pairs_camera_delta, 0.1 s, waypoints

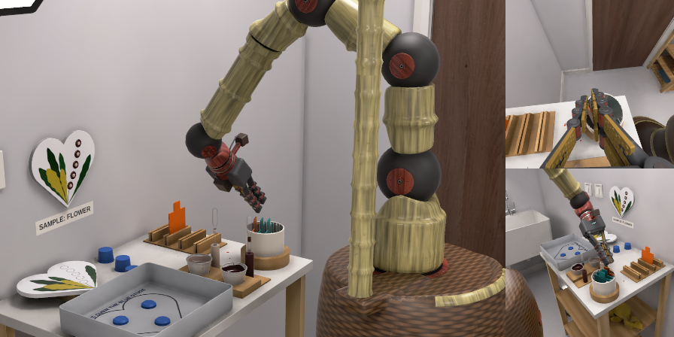R 7 82 2004, 42 52 74, 80 17 -58, 7. Camera 785, 0 -96 -28

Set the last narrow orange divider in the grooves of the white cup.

position x=-81 y=-24 z=+37 rotation rx=-0.1 ry=+0.0 rz=-0.1 grip=+24
